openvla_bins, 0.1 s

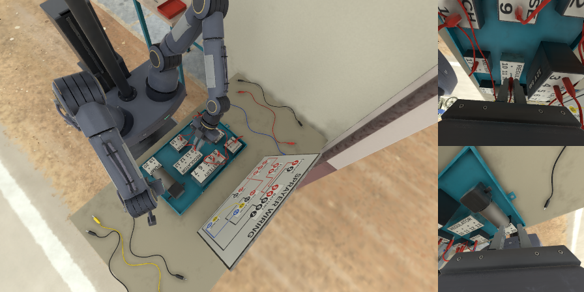R -261 150 810, -21 -2 98, -93 33 -19, 26. L -94 3 906, -41 67 61, 73 64 -22, 10. Base. Camera 946, 5 -38 -93

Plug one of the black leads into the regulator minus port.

126 133 132 132 128 132 61 128 129 132 128 128 128 0 128 128 128
